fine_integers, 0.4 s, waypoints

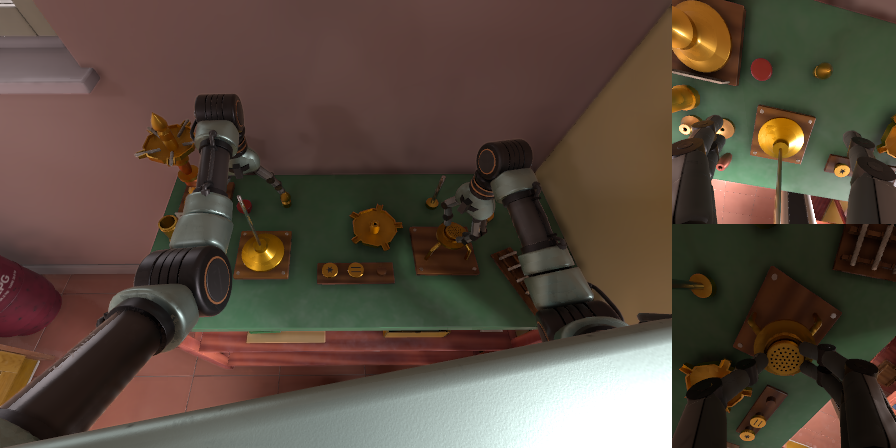R 464 -376 119, -3 6 -100, -91 -41 0, 33, tips 0 -26 145, 12 24 146, -12 25 146. L 625 116 169, 0 0 -100, 0 -100 0, 126, tips 0 75 145, 12 -74 147, -12 -74 147. Base. Camera 122 -13 770, 53 -9 -84, -17 -99 0
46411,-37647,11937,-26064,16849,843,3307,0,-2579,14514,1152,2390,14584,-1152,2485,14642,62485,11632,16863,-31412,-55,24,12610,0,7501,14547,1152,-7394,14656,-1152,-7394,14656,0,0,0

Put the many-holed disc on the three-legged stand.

46397,-37663,12606,-26042,16822,835,3844,0,-2932,14571,1151,2679,14635,-1151,2820,14664,63980,16237,19567,-30840,-3025,-767,9957,0,5904,14588,1151,-5511,14701,-1152,-5511,14701,2,-1,0
